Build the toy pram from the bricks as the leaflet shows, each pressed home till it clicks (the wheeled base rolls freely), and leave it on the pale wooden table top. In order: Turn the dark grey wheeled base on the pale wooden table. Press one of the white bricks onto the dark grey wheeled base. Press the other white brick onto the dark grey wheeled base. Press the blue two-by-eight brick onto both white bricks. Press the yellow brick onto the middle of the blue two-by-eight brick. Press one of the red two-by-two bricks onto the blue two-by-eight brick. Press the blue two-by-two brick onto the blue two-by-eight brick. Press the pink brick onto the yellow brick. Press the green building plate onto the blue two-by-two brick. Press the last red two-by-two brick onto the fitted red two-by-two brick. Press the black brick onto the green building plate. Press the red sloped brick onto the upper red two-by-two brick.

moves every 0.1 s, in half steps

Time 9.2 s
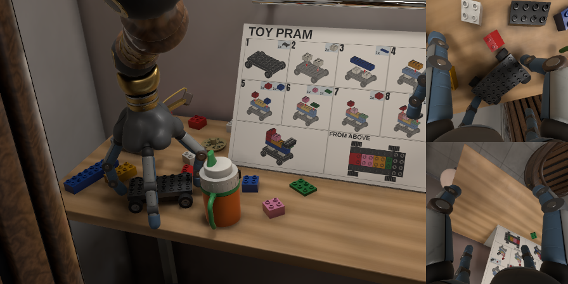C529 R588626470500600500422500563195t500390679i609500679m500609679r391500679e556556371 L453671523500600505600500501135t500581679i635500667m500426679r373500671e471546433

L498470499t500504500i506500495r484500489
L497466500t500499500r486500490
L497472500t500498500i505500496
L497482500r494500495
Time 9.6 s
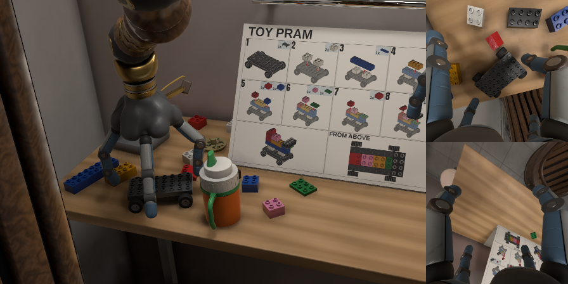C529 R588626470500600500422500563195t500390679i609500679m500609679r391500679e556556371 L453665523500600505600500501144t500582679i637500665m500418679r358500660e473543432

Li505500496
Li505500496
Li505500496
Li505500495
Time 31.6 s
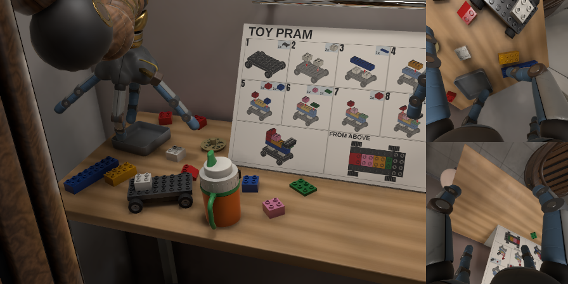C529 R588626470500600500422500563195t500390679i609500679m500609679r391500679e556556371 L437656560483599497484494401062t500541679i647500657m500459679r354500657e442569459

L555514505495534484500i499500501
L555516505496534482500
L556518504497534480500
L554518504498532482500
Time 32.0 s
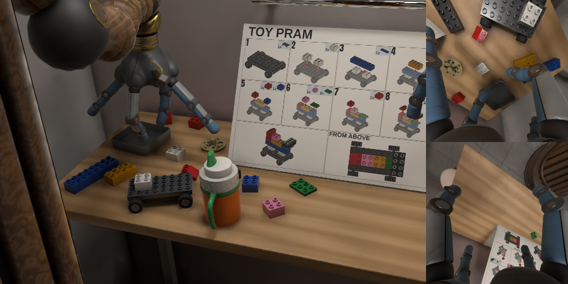C529 R588626470500600500422500563195t500390679i609500679m500609679r391500679e556556371 L450660561495600496458495409062t500541679i646500658m500459679r354500657e440570462

L551520505499530484500
L541524505501526486500
L530526502501520488500e502498514
L517524500501512491500e505496511
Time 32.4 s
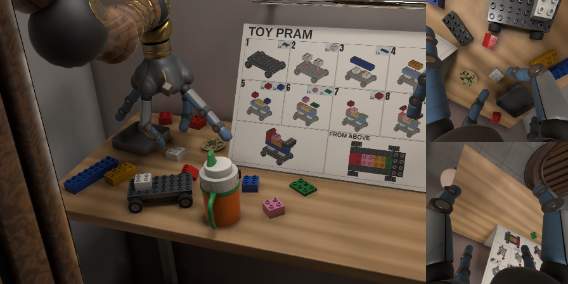C529 R588626470500600500422500563195t500390679i609500679m500609679r391500679e556556371 L459666562503600496443498418062t500541679i646500658m500459679r354500657e439570465

L507520500501506496500
L500512500
hold
hold
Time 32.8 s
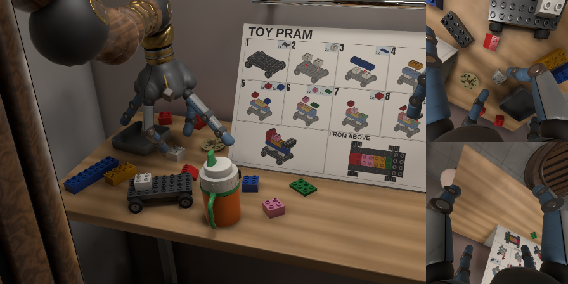C529 R588626470500600500422500563195t500390679i609500679m500609679r391500679e556556371 L460668562504600496441499419062t500541679i646500658m500459679r354500657e439570465

hold
hold
L496516499t500497500m500503500
L493530500t500491500m500509500
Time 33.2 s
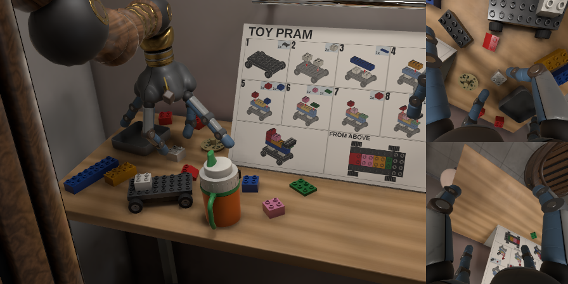C529 R588626470500600500422500563195t500390679i609500679m500609679r391500679e556556371 L460670562504600496441499419060t500540679i646500658m500460679r354500657e439570466

L493530500t500488500m500513500
L496522499t500487500m500513500
L498512499t500487500m500513500
Lt500496498m500507497r501500501
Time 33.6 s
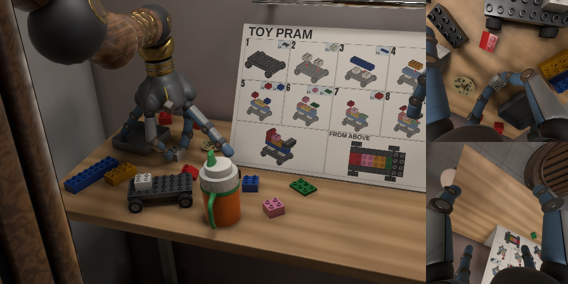C529 R588626470500600500422500563195t500390679i609500679m500609679r391500679e556556371 L459675562504600496441499419030t500524679i646500658m500475680r354500657e438570467

Lt500486493i495500504m500520490r505500504
L498496499t500494497i499500501m500508496r501500501
L498486499501498498500t500486494i495500504m500517492r504500503
L498474496t500478488i492500506m500530482r508500506
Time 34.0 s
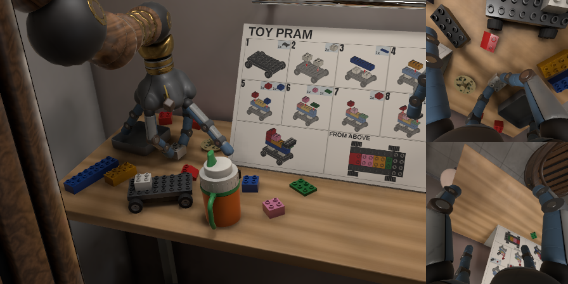C529 R588626470500600500422500563195t500390679i609500679m500609679r391500679e556556371 L459673562505600497442500418026t500522678i642500661m500477678r357500660e438570467

L498456482500492500500t500471482i492500506m500540472r508500506
L500444466500484500500t500473483i492500506m500539473r508500506e514496453
L504448446500474500500t500475484i492500505m499537475r508500505e536486437
L505462432499468502500t500476485i492500505m499536476r508500505e542480429
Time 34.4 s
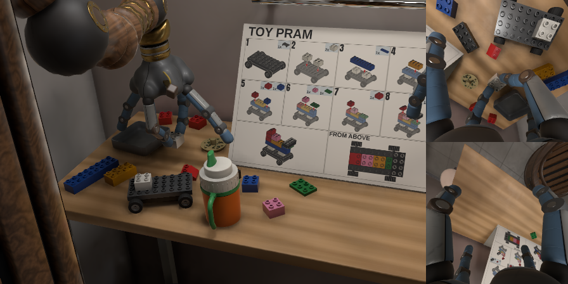C529 R588626470500600500422500563195t500390679i609500679m500609679r391500679e556556371 L460662554505600498455501411025t500521678i632500668m500477678r368500668e441569456

L504476424499466502500t500477486i492500505m499535477r508500505e538476427
L503484424498466503500i492500505m500534478r508500505
L502490425498464503500t500478487i492500505r508500505
L501492427499466502500i491500504m500534479r509500505
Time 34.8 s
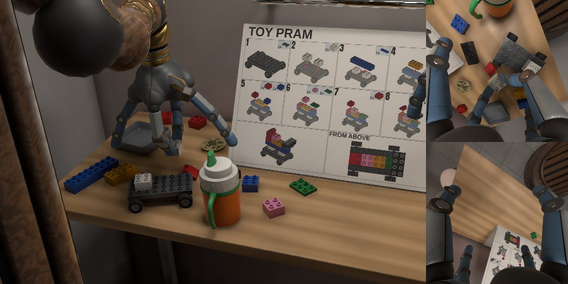C529 R588626470500600500422500563195t500390679i609500679m500609679r391500679e556556371 L461659537505600500479501402025t500521678i623500674m500477678r377500673e449563439

L500496428499468502500i493500504m500533479r508500504
L501500434497470500500i494500503r506500503
L500512448497476500500r504500502
L501522461499482502500t500479488m500532480
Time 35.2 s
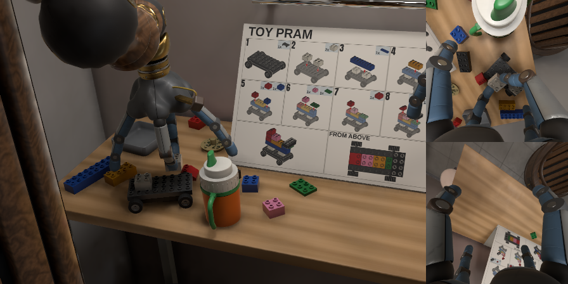C529 R588626470500600500422500563195t500390679i609500679m500609679r391500679e556556371 L461660525505600500499500400025t500521678i616500677m500477678r384500677e455556427

L498524479
L499518492
L497510498500498500500
hold
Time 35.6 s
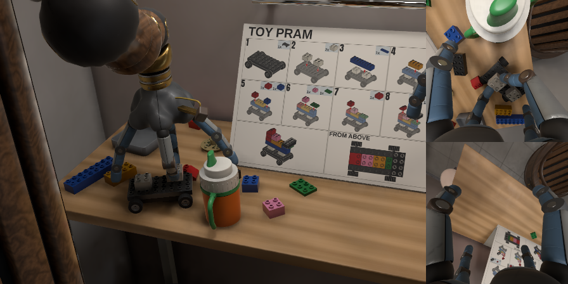C529 R588626470500600500422500563195t500390679i609500679m500609679r391500679e556556371 L462664523504600500503500400025t500522678i616500677m501477678r384500677e456555426

hold
L498502499498500499500t500480488m499531481
L498506499497500498500
L497508500
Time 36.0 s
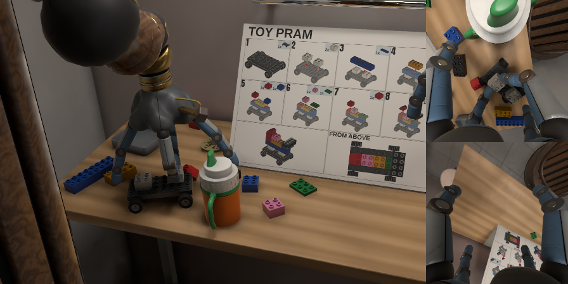C529 R588626470500600500422500563195t500390679i609500679m500609679r391500679e556556371 L462664523505600499503499400025t500522678i616500677m500477678r384500677e456555426

L497508500
L496506499
L496504499
L497502500
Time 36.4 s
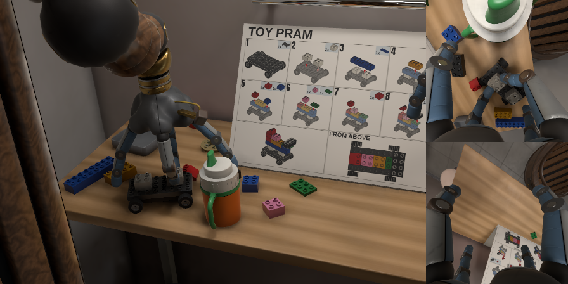C529 R588626470500600500422500563195t500390679i609500679m500609679r391500679e556556371 L462666523505600499503499400025t500522678i616500677m500477678r384500677e455556427

L497504500
L497506500
L498510499
L498514499
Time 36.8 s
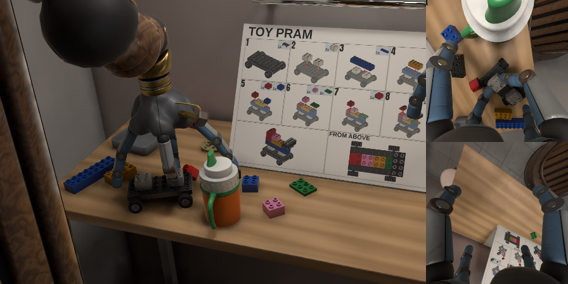C529 R588626470500600500422500563195t500390679i609500679m500609679r391500679e556556371 L462667523505600499503499400025t500521678i616500677m500477678r384500677e455556427

L497516498
L497514498
Lt500479487m500532480
hold
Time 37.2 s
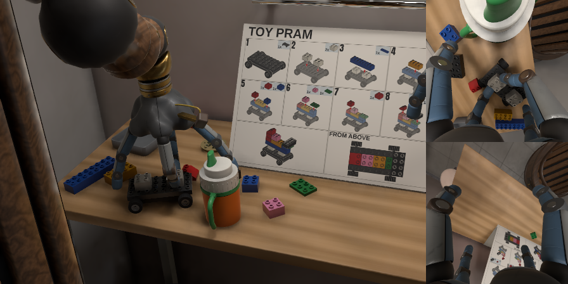C529 R588626470500600500422500563195t500390679i609500679m500609679r391500679e556556371 L461667523505600499503499400025t500521678i616500677m500477678r384500677e455556428

Lt500478487m500533479
Lt500483491m500526485
L498504499t500494497m500509496
L497500498t500501500m500499500
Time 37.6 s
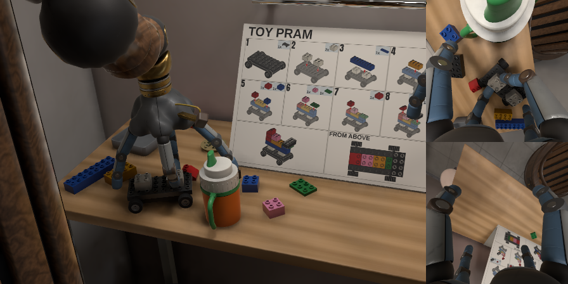C529 R588626470500600500422500563195t500390679i609500679m500609679r391500679e556556371 L462667523505600499503499400026t500522678i616500677m500476678r384500677e455556428

L497500498t500501500m500499500
L498500499t500502500m500499500
Lt500502500m500498500
L498498499t500506500i506500497m500495500r494500497
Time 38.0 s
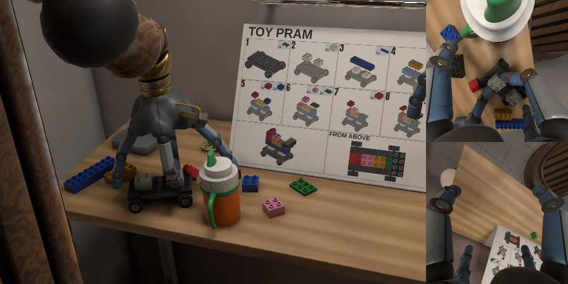C529 R588626470500600500422500563195t500390679i609500679m500609679r391500679e556556371 L461667523505600499503499400031t500525678i616500677m500474678r384500677e455556427

L496486499t500512500i517500491m500487500r483500491
L490472503500498500500t500515500i523500486m500484500r480500488
L472458512499490502500t500512501i521500486m500488501r480500487
L451454524499480502500i513500490r485500489
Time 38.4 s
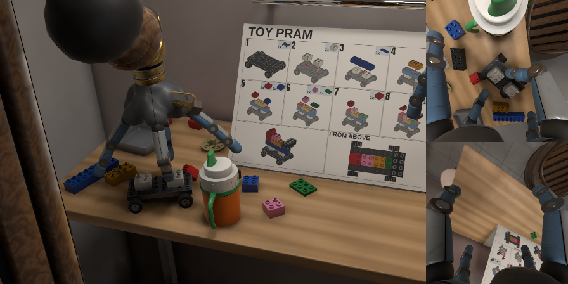C529 R588626470500600500422500563195t500390679i609500679m500609679r391500679e556556371 L458660524505600499508499400061t500540679i639500664m500460679r363500665e457555427

L428466534499472502500i509500493r489500492e508504530
L415482542499466502500r494500495e503512544
L411496544498464503500i503500497r497500497
L411504544498464503500i501500499
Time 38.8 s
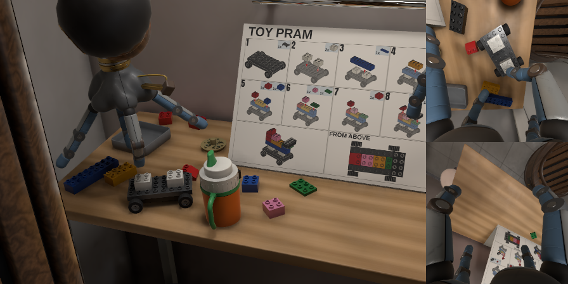C529 R588626470500600500422500563195t500390679i609500679m500609679r391500679e556556371 L440657533503600499533498406063t500541679i644500659m500459679r357500660e458556435

L414512544500464503500i501500499r496500497
L415518542502466504500i504500496
L419522540500466503500i504500496r496500496
L426526538500468503500i503500497r499500499e477520555
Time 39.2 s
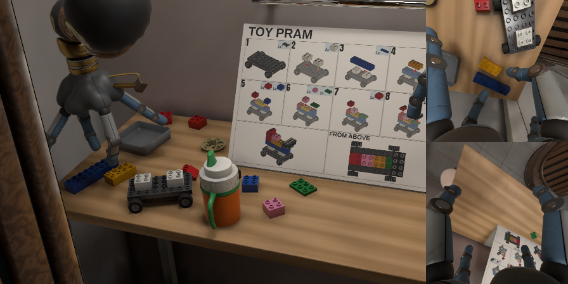C529 R588626470500600500422500563195t500390679i609500679m500609679r391500679e556556371 L422661543501600499557498418063t500541679i643500660m500459679r354500657e457560449

L438530531500474503500i504500496
L453532520502482501500i504500496
L473528510502490501500
L489520505
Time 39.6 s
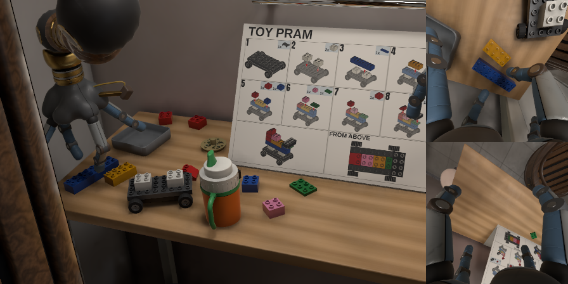C529 R588626470500600500422500563195t500390679i609500679m500609679r391500679e556556371 L414668547500600499566499425063t500541679i643500660m500459679r354500658e452563457

L496510502
L497504500503500500500
hold
hold
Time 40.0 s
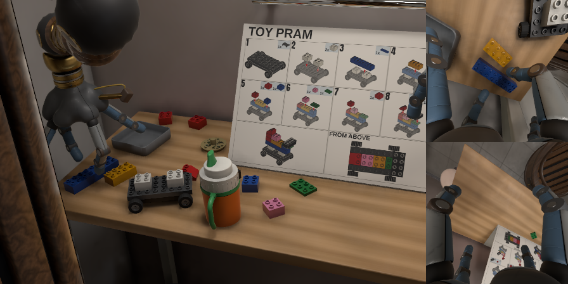C529 R588626470500600500422500563195t500390679i609500679m500609679r391500679e556556371 L414669547500600500566500425063t500541679i643500660m500459679r354500658e452563457

L498516499t500496500i503500497m500504500
L498530499t500491500m500509500
L498530499t500487500m500513500
L498522499t500487500i503500497m500513500
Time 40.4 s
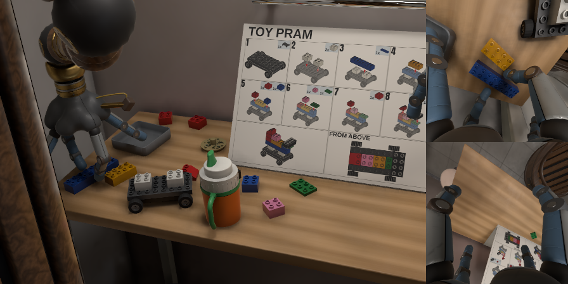C529 R588626470500600500422500563195t500390679i609500679m500609679r391500679e556556371 L414674547500600500566500425044t500531679i643500661m500468680r354500658e450564458

L498512499t500487499m500513499
Lt500495498i503500497m500507497
Lt500487493i501500499m500520490r505500504
L496496499t500479487i497500502m500532480r507500506
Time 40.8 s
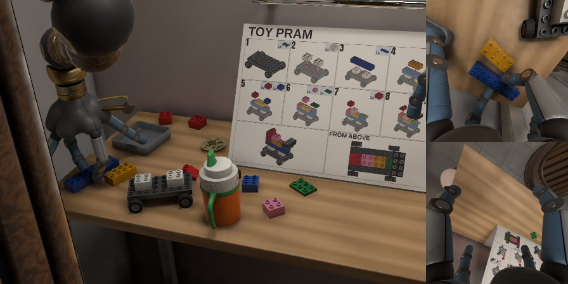C529 R588626470500600500422500563195t500390679i609500679m500609679r391500679e556556371 L414675547500600500566500425027t500523678i641500662m501477678r356500659e450565458

L497486500t500473483i494500505m499538474r508500506
L500472500500502500500t500472482i493500505m499538473r508500506
L506456495500506500500i495500503r508500506
L514448491500512500500i496500503r508500505
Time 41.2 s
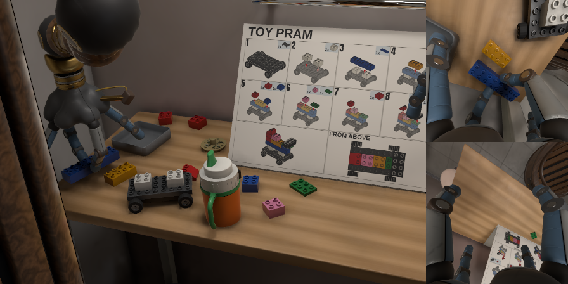C529 R588626470500600500422500563195t500390679i609500679m500609679r391500679e556556371 L415668546500600501564501423025t500522677i632500669m501478677r366500667e452563456

L525452483498518499500i493500504r508500505e509494470
L531462478498524499500i493500505r508500505
L542468473500528500500i496500502r508500505
L551472468500532500500i497500502r508500505
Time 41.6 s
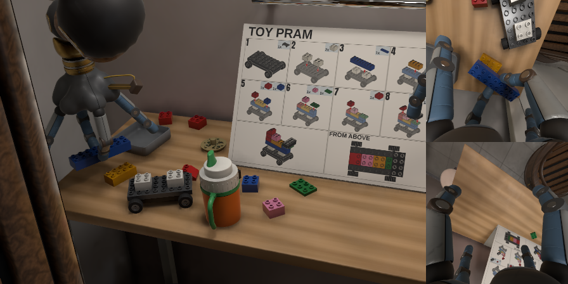C529 R588626470500600500422500563195t500390679i609500679m500609679r391500679e556556371 L424659541500600501548501412025t500522677i626500673m501478677r375500673e455561447

L560478462499536502500i502500499r509500504
L563482457497536500500
L563484457498536499500r505500502
L566488456498536499500e494490446
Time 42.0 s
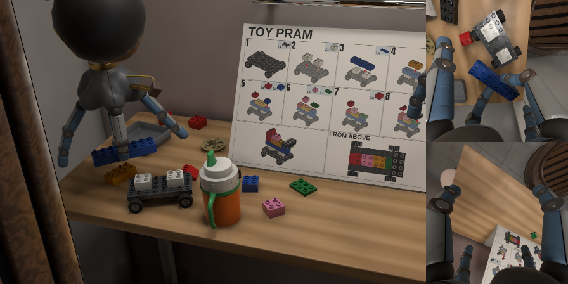C529 R589626470500600500422500563195t500390679i609500679m500609679r391500679e556556371 L438656532500600500522500402025t500522677i627500673m501478677r383500676e457558435

L565492458500536500500
L558496461500534500500
L549506466498528499500
L539518474498522499500
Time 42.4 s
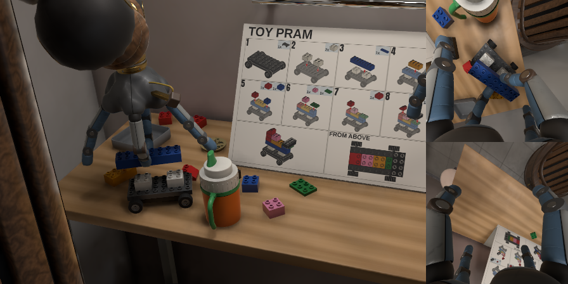C529 R588626470500600500422500563195t500390679i609500679m500609679r391500679e556556371 L450656524500600500499500400025t500522677i627500672m501478677r384500676e455556425

L521522485
L507520493498504499500
L501512498
L498504499
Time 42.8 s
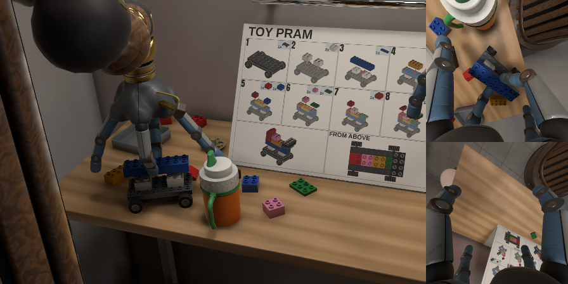C529 R588626470500600500422500563195t500390679i609500679m500609679r391500679e556556371 L453660523500600499495499400025t500522677i627500672m501478677r384500676e453556424

L497500500501500498500
hold
hold
L498502499
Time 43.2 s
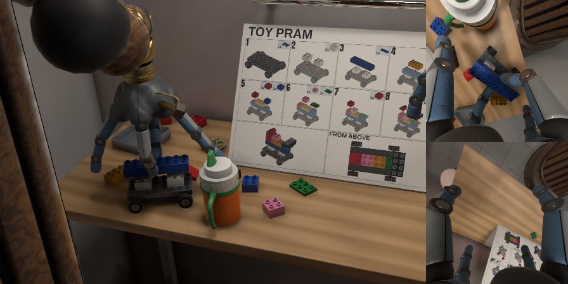C529 R588626470500600500422500563195t500390679i609500679m500609679r391500679e556556371 L453660523500600500495500400025t500522677i627500672m501478677r384500676e453556424

L500506497498498499500m497538474r501500501
L500508497
L498506499498500499500
L497504500
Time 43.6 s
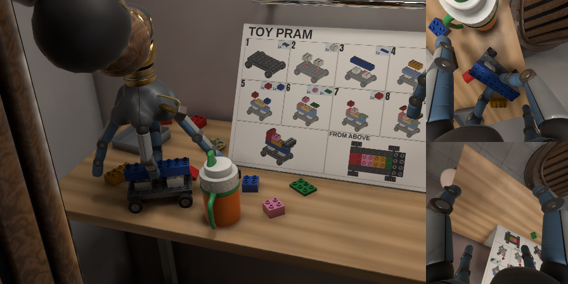C529 R588626470500600500422500563195t500390679i609500679m500609679r391500679e556556371 L453661523501600499495499400025t500522677i627500672m500477677r384500677e453557425

L494504501
L494504501
L497506500
L498510499
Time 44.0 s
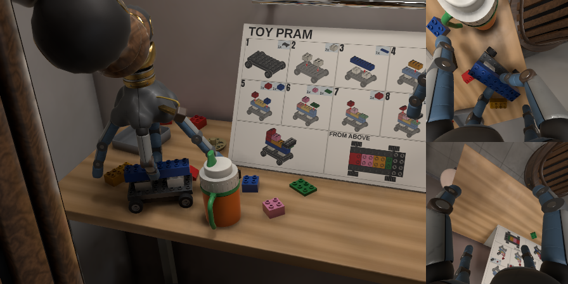C529 R588626470500600500422500563195t500390679i609500679m500609679r391500679e556556371 L453662523501600499495499400025t500522677i627500672m500477677r385500677e453557426

L496516499m499538473
L496522499
L496528499m500539472
L497528498
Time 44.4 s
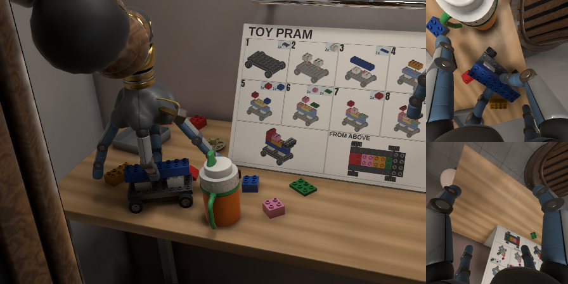C529 R588626470500600500422500563195t500390679i609500679m500609679r391500679e556556371 L453663523501600499495499400024t500521676i627500672m500477676r385500677e453557426

hold
hold
L496520499
L496512499
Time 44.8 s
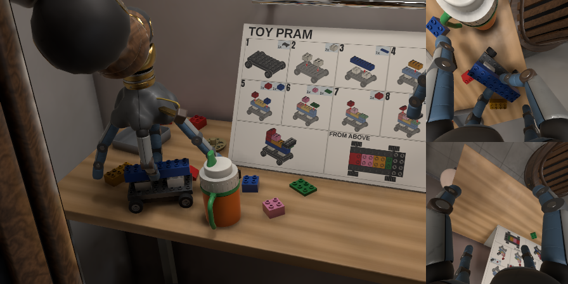C529 R588626470500600500422500563195t500390679i609500679m500609679r391500679e556556371 L453663523501600499495499400024t500521676i627500672m500477676r385500677e453557426

L497502500e494504498
L498494499
L498490499
L498488499
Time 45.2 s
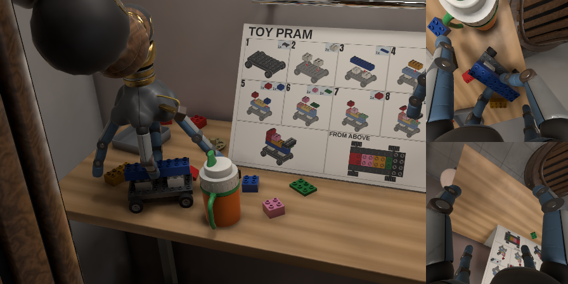C529 R588626470500600500422500563195t500390679i609500679m500609679r391500679e556556371 L453661523501600498495499400025t500521677i627500672m500477677r385500677e453557425

hold
L497496500
hold
hold
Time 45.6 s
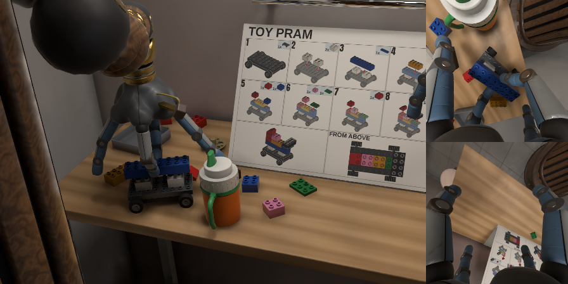C529 R588626470500600500422500563195t500390679i609500679m500609679r391500679e556556371 L453661523501600499495499400025t500521677i627500672m500477677r385500677e453557425

hold
hold
L500504497500502500500
L501506496
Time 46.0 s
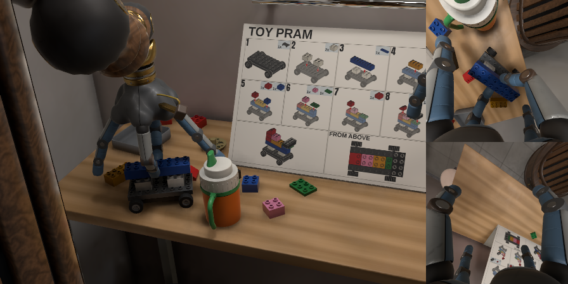C529 R588626470500600500422500563195t500390679i609500679m500609679r391500679e556556371 L453661523501600499494499400025t500521677i627500672m500477677r385500677e453557425

L498506499501502498500
L497506500
L496506499
L496504499
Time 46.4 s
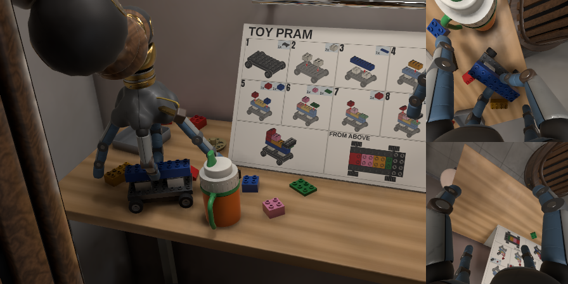C529 R588626470500600500422500563195t500390679i609500679m500609679r391500679e556556371 L453662523501600499494499400025t500521677i627500672m500477677r385500677e452557425

L497508500
L498514499
L498520499
L497526498
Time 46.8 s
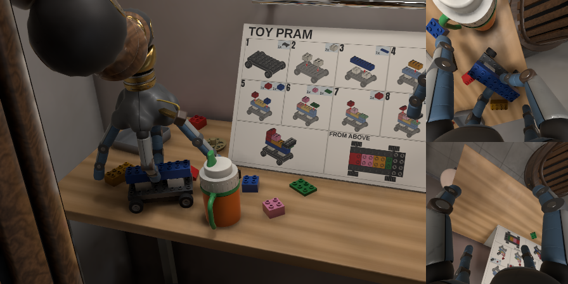C529 R588626470500600500422500563195t500390679i609500679m500609679r391500679e556556371 L453664522502600499494499400024t500521676i627500672m500477676r385500677e452558425

L497524498
hold
hold
hold
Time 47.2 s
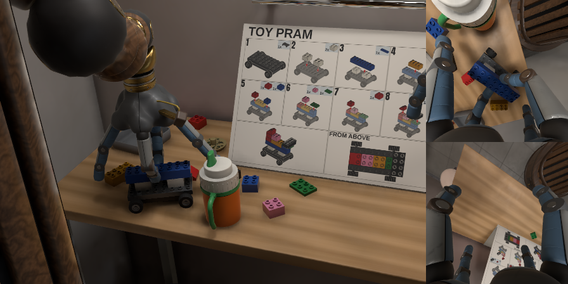C529 R588626470500600500422500563195t500390679i609500679m500609679r391500679e556556371 L453664522502600499494499400024t500521676i627500672m500477676r385500677e452558425

L497510498t500486493i501500499m500521489
L497500498t500499500i501500500m500501500
Lt500501500m500499500
L498502499t500501499i502500499
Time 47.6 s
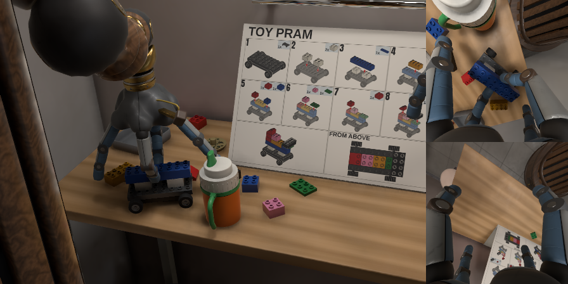C529 R588626470500600500422500563195t500390679i609500679m500609679r391500679e556556371 L453663522502600499494499400028t500523677i627500673m500475677r385500677e452558425

Lt500502499m500499499
L498500499t500502500i499500501m500498500
L497488500t500511501i507500495m500490501r487500493
L495472504500498500500t500516502i509500493m500483502r481500490
